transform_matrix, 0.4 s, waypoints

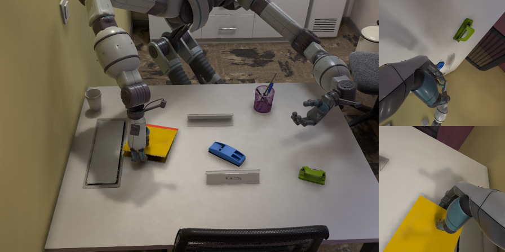R 433 -773 51, -18 33 -93, 46 -80 -38, 36, tips 21 29 153, 31 88 154, 6 85 154. L 823 -277 171, -30 -81 50, 17 47 87, 38, tips 21 -29 153, 30 -87 154, 6 -87 154. Camera 1317 -1466 1148, -51 55 -66, 73 68 0
right matrix: 0.869 0.460 -0.184 0.433 0.496 -0.804 0.327 -0.773 0.003 -0.375 -0.927 0.051; gripper: 0.036; thumb: 0.021 0.029 0.153; index: 0.031 0.088 0.154; middle: 0.006 0.085 0.154
left matrix: 0.939 0.172 -0.299 0.823 -0.345 0.469 -0.813 -0.277 0.000 0.866 0.500 0.171; gripper: 0.038; thumb: 0.021 -0.029 0.153; index: 0.030 -0.087 0.154; middle: 0.006 -0.087 0.154

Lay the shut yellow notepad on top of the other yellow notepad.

right matrix: 0.871 0.458 -0.177 0.465 0.491 -0.809 0.324 -0.753 0.006 -0.369 -0.929 0.097; gripper: 0.049; thumb: 0.021 0.021 0.153; index: 0.030 0.092 0.154; middle: 0.006 0.092 0.154
left matrix: 0.938 0.173 -0.300 0.823 -0.346 0.469 -0.813 -0.277 0.000 0.866 0.500 0.171
